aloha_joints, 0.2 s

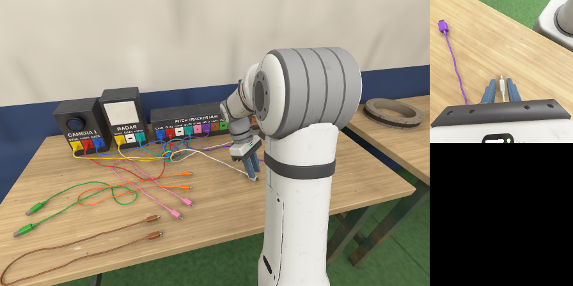R joints 4 16 110 -18 73 145, 453 -93 36, -33 -28 -90, -64 77 0, 24. Torso joints 335. Base. Head -12 38. Camera 7 132 530, 78 -16 -61, -20 -98 0
[0.068, 0.286, 1.926, -0.317, 1.275, 2.524, 0.22, 0.335, 0.000, 0.000, 0.000, -0.202, 0.659]

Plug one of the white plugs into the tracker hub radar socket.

[0.069, 0.291, 1.942, -0.313, 1.249, 2.526, 0.22, 0.335, 0.000, 0.000, -0.001, -0.201, 0.659]
